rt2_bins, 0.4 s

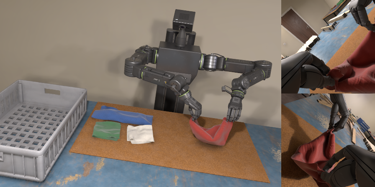R 553 104 121, 2 7 -100, 25 96 8, 0, tips 15 38 102, 17 51 104, 2 38 105, -11 40 102, -24 41 91. L 542 279 135, 20 -6 -98, -94 25 -21, 0, tips 13 -39 105, 17 -54 105, 4 -51 105, -11 -46 102, -24 -48 92. Base. Camera 1856 -92 807, -91 -6 -41, -11 99 10

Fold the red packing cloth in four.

0 129 121 153 135 126 119 255 128 128 128 128 128 128 128 128 128 128 128 128 128 128 128 129 127 118 130 133 128 255 128 128 128 128 128 128 128 128 128 128 128 128 128 128 128 128 128 128
